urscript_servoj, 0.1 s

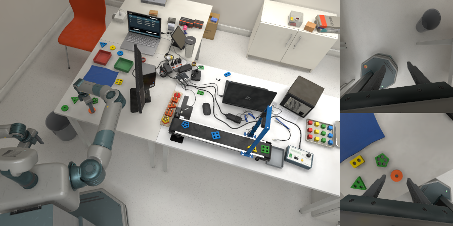R joints 89 24 -110 73 -85 70 -64, 715 -170 54, 0 0 -100, -93 -38 0, 77. L joints 82 40 -93 136 -101 88 -19, 417 152 119, 1 0 -100, 90 -43 1, 78. Torso joints 671. Base. Camera -359 -486 1627, 50 -13 -86, -21 -98 3
servoj([1.5520, 0.4173, -1.9229, 1.2665, -1.4769, 1.2184, -1.1228]) # right
rq_move(102) # right
servoj([1.4263, 0.6998, -1.6302, 2.3713, -1.7672, 1.5433, -0.3335]) # left
rq_move(100) # left
set_torso([0.671])
set_base([0.000, 0.000, 0.0000])

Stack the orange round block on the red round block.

servoj([1.5468, 0.4174, -1.9244, 1.2645, -1.4798, 1.2139, -1.1237]) # right
set_base([0.000, 0.000, -0.0001])
